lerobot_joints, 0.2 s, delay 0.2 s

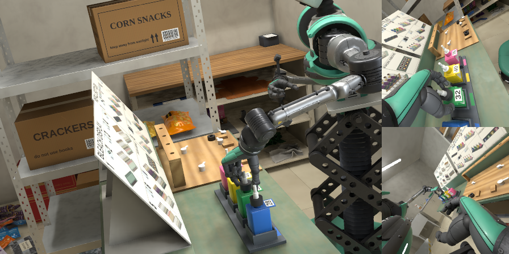R joints -27 12 -2 139 95 -80 14, 197 -5 183, -59 80 -1, 80 59 -1, 51, tips 15 14 124, 24 80 126, 6 80 125, -10 40 66, -21 39 60. L joints 97 105 -99 79 128 -72 -80, 332 601 125, -1 1 -100, -71 71 2, 46, tips 15 -16 125, 23 -77 125, 7 -77 126, -10 -39 63, -21 -39 57. Torso joints 256. Base. Camera 200 1676 707, 22 -91 -34, -97 -17 -17
{"right_j1.pos": -27.2, "right_j2.pos": 11.6, "right_j3.pos": -2.1, "right_j4.pos": 138.8, "right_j5.pos": 95.2, "right_j6.pos": -79.5, "right_j7.pos": 14.4, "right_grip.pos": 53, "right_thumb_x.pos": 15.1, "right_thumb_y.pos": 13.8, "right_thumb_z.pos": 124.5, "right_index_x.pos": 23.7, "right_index_y.pos": 79.8, "right_index_z.pos": 125.6, "right_middle_x.pos": 6.4, "right_middle_y.pos": 80.0, "right_middle_z.pos": 125.4, "right_ring_x.pos": -9.7, "right_ring_y.pos": 39.9, "right_ring_z.pos": 66.1, "right_little_x.pos": -21.5, "right_little_y.pos": 38.9, "right_little_z.pos": 59.6, "left_j1.pos": 96.6, "left_j2.pos": 105.2, "left_j3.pos": -98.9, "left_j4.pos": 78.7, "left_j5.pos": 127.6, "left_j6.pos": -72.1, "left_j7.pos": -80.0, "left_grip.pos": 48, "left_thumb_x.pos": 15.2, "left_thumb_y.pos": -16.1, "left_thumb_z.pos": 124.6, "left_index_x.pos": 23.4, "left_index_y.pos": -76.8, "left_index_z.pos": 125.3, "left_middle_x.pos": 6.7, "left_middle_y.pos": -77.2, "left_middle_z.pos": 125.7, "left_ring_x.pos": -9.5, "left_ring_y.pos": -39.3, "left_ring_z.pos": 62.8, "left_little_x.pos": -21.5, "left_little_y.pos": -39.3, "left_little_z.pos": 56.8, "t1.pos": 255.7, "forward.pos": 0.0, "left.pos": 0.0, "turn_left.pos": 0.0}

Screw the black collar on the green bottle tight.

{"right_j1.pos": -27.2, "right_j2.pos": 11.6, "right_j3.pos": -2.2, "right_j4.pos": 138.5, "right_j5.pos": 95.1, "right_j6.pos": -79.5, "right_j7.pos": 14.2, "right_grip.pos": 53, "right_thumb_x.pos": 15.4, "right_thumb_y.pos": 13.4, "right_thumb_z.pos": 124.5, "right_index_x.pos": 23.7, "right_index_y.pos": 80.0, "right_index_z.pos": 125.6, "right_middle_x.pos": 5.9, "right_middle_y.pos": 79.4, "right_middle_z.pos": 125.4, "right_ring_x.pos": -9.7, "right_ring_y.pos": 40.0, "right_ring_z.pos": 66.1, "right_little_x.pos": -21.4, "right_little_y.pos": 39.2, "right_little_z.pos": 59.8, "left_j1.pos": 86.7, "left_j2.pos": 117.9, "left_j3.pos": -93.4, "left_j4.pos": 102.7, "left_j5.pos": 103.3, "left_j6.pos": -42.0, "left_j7.pos": -20.1, "left_grip.pos": 48, "left_thumb_x.pos": 15.2, "left_thumb_y.pos": -16.6, "left_thumb_z.pos": 123.8, "left_index_x.pos": 23.4, "left_index_y.pos": -76.9, "left_index_z.pos": 125.3, "left_middle_x.pos": 6.8, "left_middle_y.pos": -77.7, "left_middle_z.pos": 125.0, "left_ring_x.pos": -9.5, "left_ring_y.pos": -39.2, "left_ring_z.pos": 65.4, "left_little_x.pos": -21.5, "left_little_y.pos": -39.2, "left_little_z.pos": 58.7, "t1.pos": 257.1, "forward.pos": 0.1, "left.pos": -0.2, "turn_left.pos": 0.0}
